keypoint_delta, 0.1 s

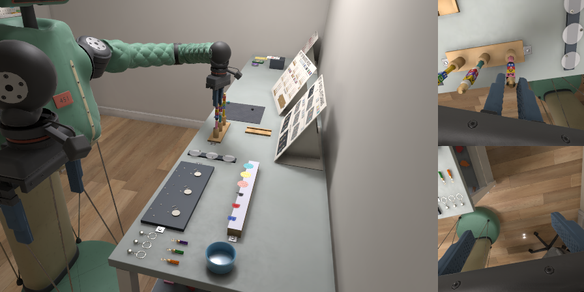R -245 335 386, 0 100 0, -23 0 -97, 110. L 15 491 1266, 0 100 0, -59 0 -81, 18. Base. Camera 1526, 2 48 87, 100 -4 0

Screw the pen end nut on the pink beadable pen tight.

R500500500 L501500500516500493482500507 B500500500
